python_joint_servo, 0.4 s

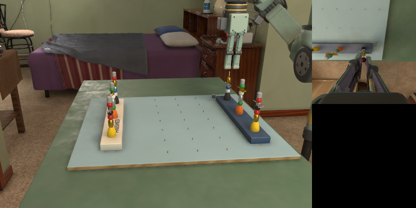R joints 91 110 -51 133 -48 101 -127, 474 -65 151, 0 0 -100, 1 -100 0, 12. Torso joints 599. Base. Camera 774 783 355, -7 -93 -37, -100 8 0
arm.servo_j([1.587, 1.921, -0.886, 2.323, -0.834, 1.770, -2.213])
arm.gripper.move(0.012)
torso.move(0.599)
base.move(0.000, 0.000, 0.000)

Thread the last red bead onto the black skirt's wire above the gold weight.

arm.servo_j([1.587, 1.910, -0.902, 2.340, -0.850, 1.759, -2.208])
arm.gripper.move(0.009)
